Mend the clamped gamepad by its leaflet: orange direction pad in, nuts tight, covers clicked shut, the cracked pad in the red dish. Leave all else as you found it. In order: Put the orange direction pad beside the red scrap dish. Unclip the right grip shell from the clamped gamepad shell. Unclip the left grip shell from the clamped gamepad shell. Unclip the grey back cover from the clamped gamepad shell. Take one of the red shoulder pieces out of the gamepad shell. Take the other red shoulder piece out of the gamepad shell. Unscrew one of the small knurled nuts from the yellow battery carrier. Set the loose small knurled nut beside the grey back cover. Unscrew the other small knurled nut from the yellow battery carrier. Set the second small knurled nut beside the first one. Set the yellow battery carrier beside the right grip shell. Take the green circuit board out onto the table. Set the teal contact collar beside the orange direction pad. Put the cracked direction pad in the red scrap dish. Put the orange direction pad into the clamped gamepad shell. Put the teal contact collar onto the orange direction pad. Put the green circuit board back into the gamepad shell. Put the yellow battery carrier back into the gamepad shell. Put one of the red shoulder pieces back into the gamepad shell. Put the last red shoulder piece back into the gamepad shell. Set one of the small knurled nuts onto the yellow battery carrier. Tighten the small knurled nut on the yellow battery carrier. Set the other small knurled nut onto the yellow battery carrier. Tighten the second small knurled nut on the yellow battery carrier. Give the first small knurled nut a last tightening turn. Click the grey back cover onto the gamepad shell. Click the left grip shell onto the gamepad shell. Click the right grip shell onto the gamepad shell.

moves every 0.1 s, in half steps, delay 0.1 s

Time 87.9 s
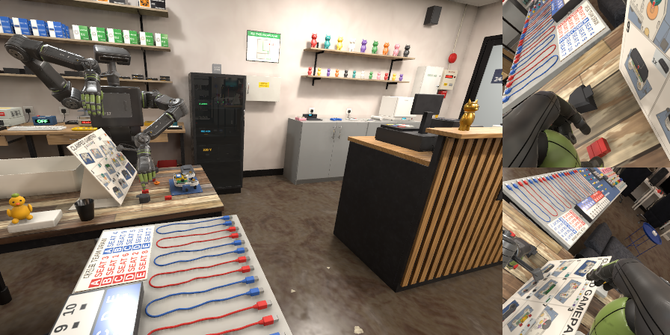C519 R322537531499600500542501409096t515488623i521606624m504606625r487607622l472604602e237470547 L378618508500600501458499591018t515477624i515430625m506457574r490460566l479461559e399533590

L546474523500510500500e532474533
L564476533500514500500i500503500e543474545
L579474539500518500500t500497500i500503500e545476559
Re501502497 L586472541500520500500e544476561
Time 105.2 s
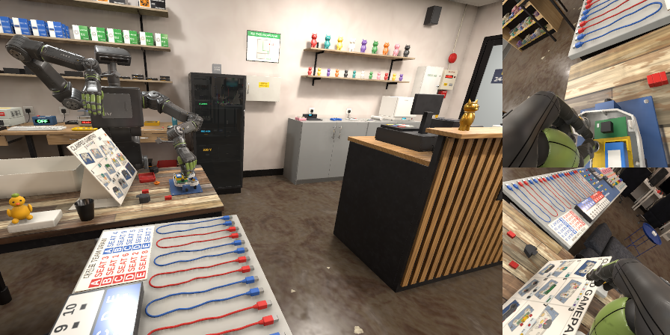C519 R322537532499600500542500409096t515488623i521606624m504606625r487607622l472604602e237471547 L422610529499600500423499563000t516455620i515438626m506456573r490460565l479461558e412558621

L496512508503566501500t501532505m500501501
L494512508503588501500t500533505e522478539
L494512508502584499500t499535505e517476524
L492514509504578499500t498525505i500502500e510482509
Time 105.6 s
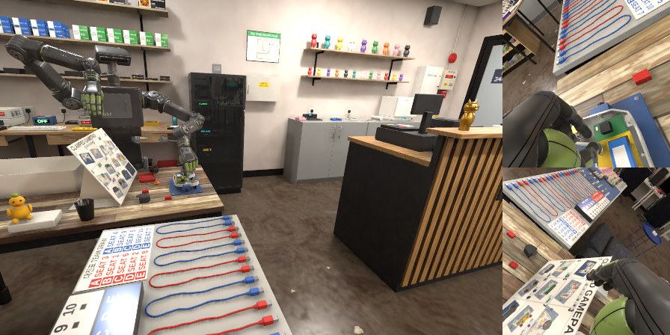C519 R322537531499600500542500409096t515488623i521606624m504606625r487607622l472604602e237471547 L423610528499600500450499587000t518460621i515436625m506457574r490460566l479461559e415555626

L491514510504576499500t498507503i501505499e504486499
L491514511504574499500t500489496i503519493m500500497r500500498l500500498
L493514511504570499500t501482493i504525490r500500497
L496512506502544499500t503473485i506530483m500500497l501500497
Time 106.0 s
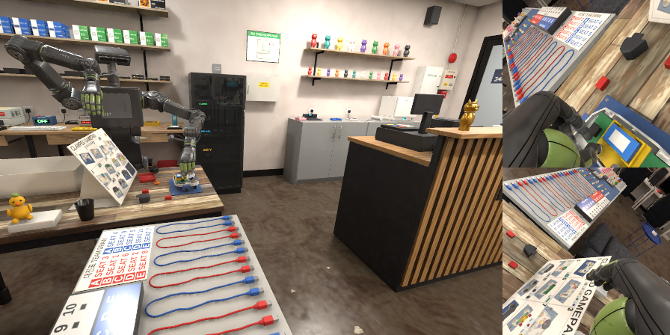C519 R322537531500600500542500409096t515488623i521606624m504606625r487607622l472604602e237471547 L422610528500600500504500600000t517458621i517443623m506457573r490460565l479461559e416552625

L497510503500510500500t504474485i505529483m500500497r500500497
L497510505502470499500t504472484i504530481m500500497r500500497l501499498
L500510506502442499500t500505503i498497502m500500504r500500503l500500503e505504521
L498510507502428499500m500500503r500500503l500500502e496526520
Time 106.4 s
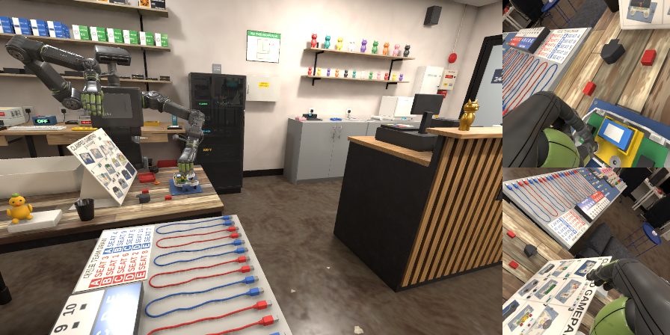C519 R322537531499600500542500409096t515488623i521606624m504606625r487607622l472604602e237471547 L421610528500600500514500599000t515454620i517447622m506456569r490460562l479460556e416552625

L498510507500420500500m500500502r500500502e485550511
L498510507500414500500m500500498r500499499l500500499e474560498
L498510507500406500500t501515505i500497501m500500502r500500502l500500501e471550476
L498508507501400497500t501521505i499494501
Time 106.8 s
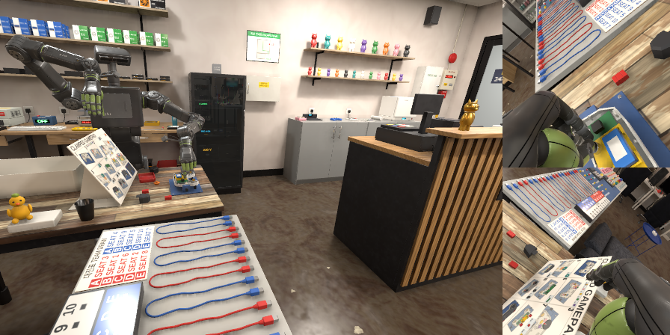C519 R322537531499600500542501409096t515488623i521606624m504606625r487607622l472604602e237471547 L422610529499600500458499591000t515454620i516442625m507457572r490460564l479460558e413560627

L498508507501430497500t501526505i499494500
L496508508t500529505i499496500
Lt501530505
Lt500531505l500501501
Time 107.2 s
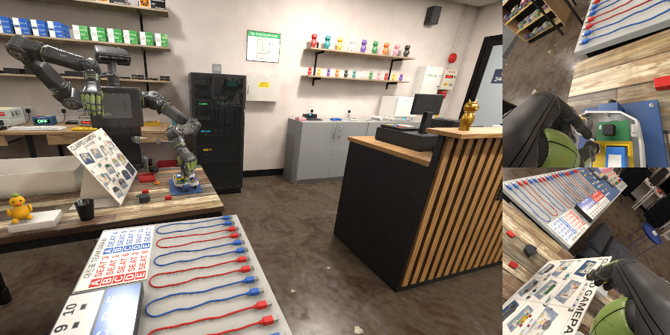C519 R322537531499600500542501409096t515488623i521606624m504606625r487607622l472604602e237471547 L423610529499600500421499561000t516458620i515436625m507456574r490460566l479460559e409564621

Lt499533505
Lt498535505
Lt498536504
Lt497537504
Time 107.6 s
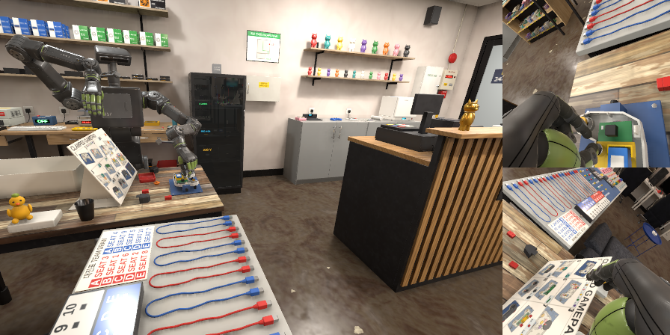C519 R322537531499600500542500409096t515488623i521606624m504606625r487607622l472604602e237471547 L423610529500600500421500561000t517461621i515436625m507456574r490460566l479461560e409564621

Lt497537504
Lt497537504
Lt497530504i500502500
L484508510503500501500t498511504i501504500
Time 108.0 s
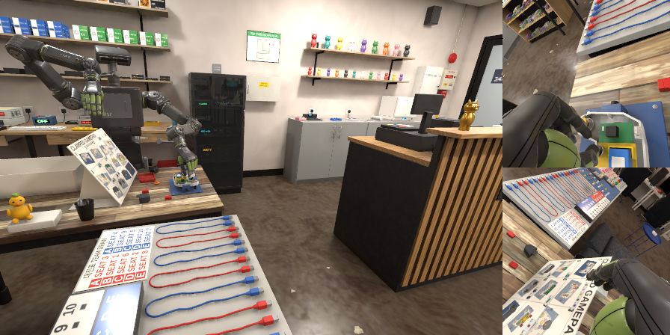C519 R322537531499600500542501409096t515488623i521606624m504606625r487607622l472604602e237471547 L424610529500600500421500561002t517463622i515436625m507456574r490460566l479461560e409564621

L495494504t500489499
L496490501t500487499i500502500
L500486500t500488497i500505498r500500499l500500499
L500484500t502479493i503518493m500500497r500500497l501499498
